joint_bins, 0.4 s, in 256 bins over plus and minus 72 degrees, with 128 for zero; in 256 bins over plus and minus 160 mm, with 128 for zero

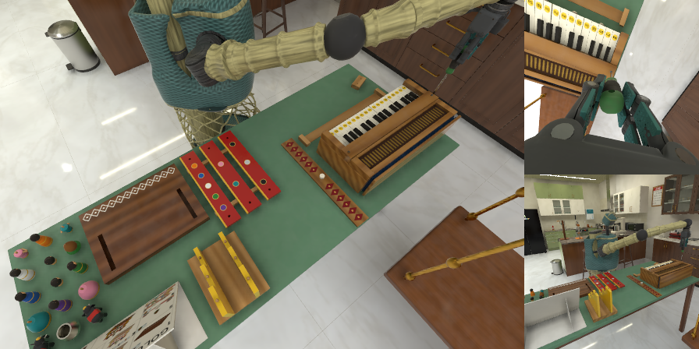R joints 115 10 72 43 116 100 -112, 964 -70 324, 0 0 -100, 61 79 0, 30. Torso joints 456. Base. Camera 481 -998 890, -12 47 -87, 97 23 -1

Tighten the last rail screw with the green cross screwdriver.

128 129 129 129 127 128 118 0 128 128 128 128
